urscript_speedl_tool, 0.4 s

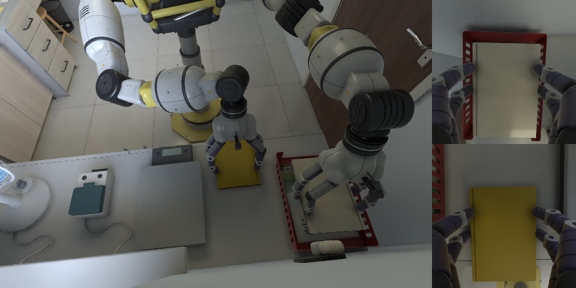R 32 794 341, 3 94 -34, -100 0 -9, 134, tips 30 -81 236, 29 78 235, -29 91 235, -29 -98 235. L 328 705 167, 2 95 -32, -100 0 -7, 134, tips 30 81 236, 29 -78 235, -29 -91 235, -29 98 234. Camera 1629, -5 88 47, 100 6 0

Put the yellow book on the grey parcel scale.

speedl(in_tool([0.029, -0.001, -0.080, 0.00, 0.00, 0.00]), a=5) # right
rq_move(105) # right
set_thumb([0.000, 0.000, 0.000]) # right
set_index([0.000, 0.000, 0.000]) # right
set_middle([0.000, 0.000, 0.000]) # right
set_ring([0.000, 0.000, 0.000]) # right
speedl(in_tool([-0.001, -0.002, 0.000, 0.00, 0.00, 0.00]), a=5) # left
rq_move(105) # left
set_thumb([0.000, 0.000, 0.000]) # left
set_index([0.000, 0.000, 0.000]) # left
set_middle([0.000, 0.000, 0.000]) # left
set_ring([0.000, 0.000, 0.000]) # left
